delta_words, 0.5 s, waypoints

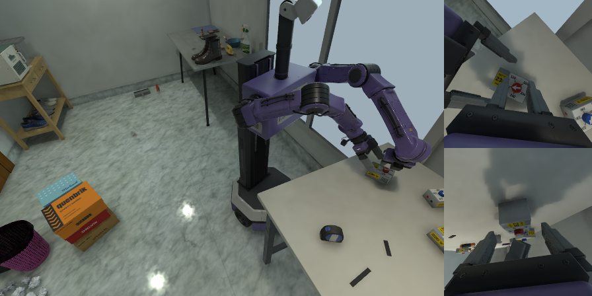R 621 759 659, 53 67 -52, 70 0 71, 94. L 651 739 630, 24 86 44, 87 0 -49, 38. Base. Camera 831, -6 67 74, 100 9 0

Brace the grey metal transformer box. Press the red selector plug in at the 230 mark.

R right 17 down 33 near 18 tipaway 0 L right 1 down 19 away 1 tipaway 0
